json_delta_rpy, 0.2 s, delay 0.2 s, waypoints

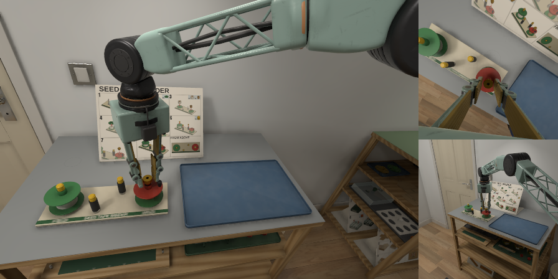R 974 -468 114, 0 0 -100, -91 -42 0, 37. Base. Camera 908 -19 560, -20 -80 -56, -98 17 10

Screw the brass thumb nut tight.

{"arm": {"position": {"x": 0.2, "y": -0.3, "z": 0.0}, "rotation": {"roll": 0.0, "pitch": 0.0, "yaw": 5.7}, "grip": 0.08}, "base": {"forward": -0.4, "left": -0.2, "turn_left": 0.0}}
